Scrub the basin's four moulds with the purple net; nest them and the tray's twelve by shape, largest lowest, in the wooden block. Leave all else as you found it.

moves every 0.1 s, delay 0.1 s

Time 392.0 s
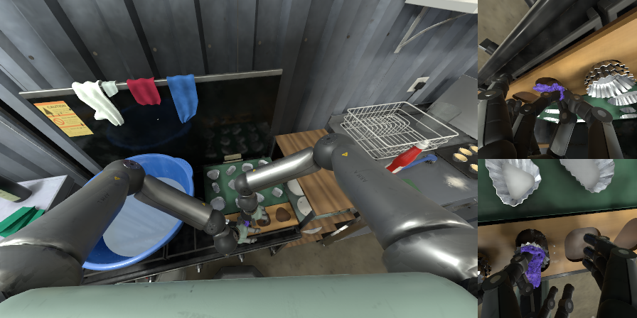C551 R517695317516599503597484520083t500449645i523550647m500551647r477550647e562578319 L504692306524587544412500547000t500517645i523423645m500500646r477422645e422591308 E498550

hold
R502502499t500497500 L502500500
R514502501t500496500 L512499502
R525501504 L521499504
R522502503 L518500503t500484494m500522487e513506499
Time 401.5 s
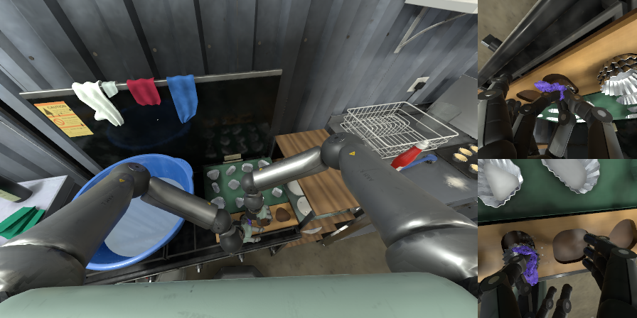C551 R520695317515599503597484520086t500447645i523550647m500551647r477550647e567577319 L506693307524587544412500547000t500517645i523423645m500500646r477422645e425594307 E498550

R492501497 L494499499
R512502501t500498500 L511500501
R526502504 L523499504
R523502503 L518500503e514507499
R510502500t500501500 L506500501
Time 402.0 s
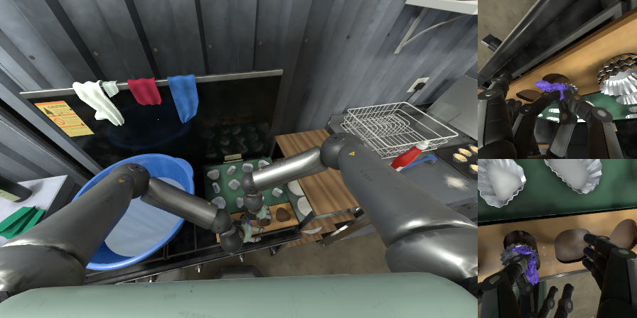C551 R523695318515599503597485520088t500445645i523550647m500551647r477550647e568577319 L509693307524587544412500547000t500517645i523423645m500500646r477422645e426594307 E498550

R491502496t500503500 L490499497
R477501494 L478499495
R479501494t500502500 L481499496
R492501497 L493499498
R511501501t500497500 L511500501
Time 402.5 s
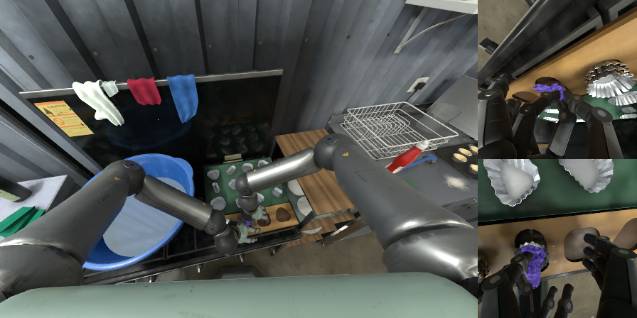C551 R517695316516599503597484520082t500451645i523550647m500551647r477550647e564578319 L504692306524587544412500547000t500517645i523423645m500500646r477422645e423592307 E498550

R526501504e515493501 L523500504
R523501503t500497500e512494501 L519500503
R509501500e502500500 L506499501
R490501497 L489499497e495493502
R477501494 L478499495e488487504
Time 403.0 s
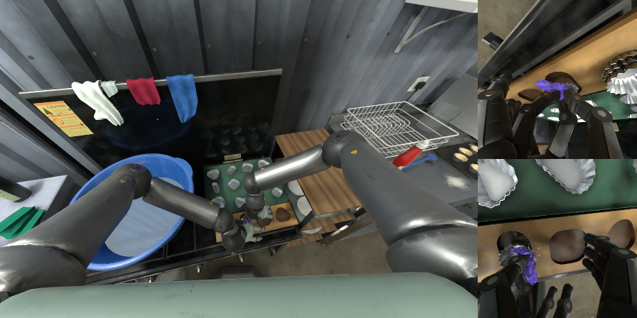C551 R522695318515599503597484520086t500446644i523550647m500551647r477550647e566576319 L508692307524587544412500547000t500517645i523423645m500500646r477422645e425594307 E498550

R479501494t500501501 L482500496
R492501497t500500501 L493500498
R512501501 L511499501
R526502504t500497501 L523499504
R523502503t500498500 L518500503
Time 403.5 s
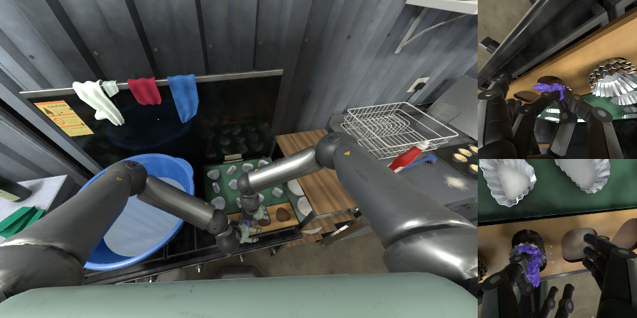C551 R522695318515599503597484520086t500447645i523550647m500551647r477550647e567576319 L508692307524587544412500547000t500517645i523423645m500500646r477422645e426593307 E498550

R510502500
R491502497 L490500498
R477501494t500503501 L478500495
R479501494t500501501 L481499496
R492501497t500499500 L493499498
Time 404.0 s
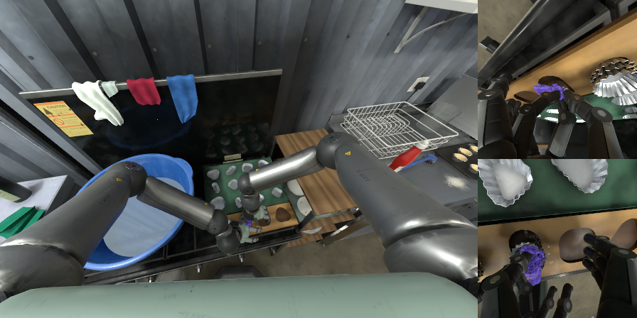C551 R517695317516599503597484520083t500450646i523550647m500551647r477550647e563577319 L504692306524587544412500547000t500517645i523423645m500500646r477422645e422592307 E498550

R512501501t500497500 L510500501e509503500
R526502503 L523500503e517508499
R523501503 L519499503
R510501501t500500499 L507499501
R494501498t500503500 L493499498
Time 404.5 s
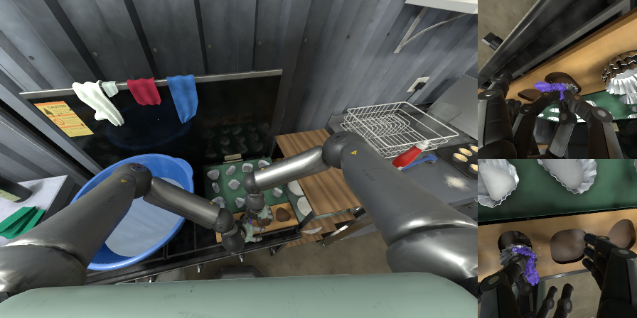C551 R523695318515599503597485520089t500443645i523550647m500551647r477550647e568576319 L509692307524587544412500547000t500517645i523423645m500500646r477422645e426594307 E498550

R484501496 L484500496t500484494m500522487
Rt500504501 L489500498t500486494m500520488
R499501498t500502500 L499499500
R505501499 L504499500
hold
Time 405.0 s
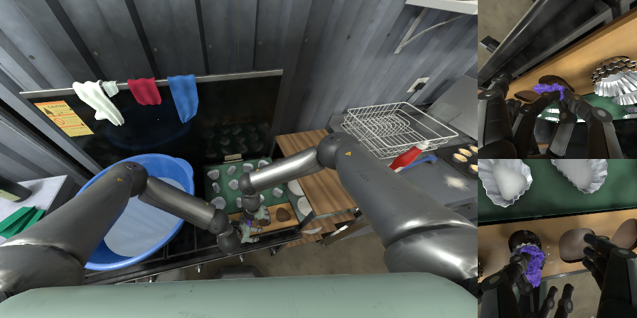C551 R520695317516599503597484520084t500448645i523550647m500551647r477550647e565577319 L507692307524587544412500547000t500517645i523423645m500500646r477422645e425593307 E498550

hold
hold
hold
Rt500500501
hold
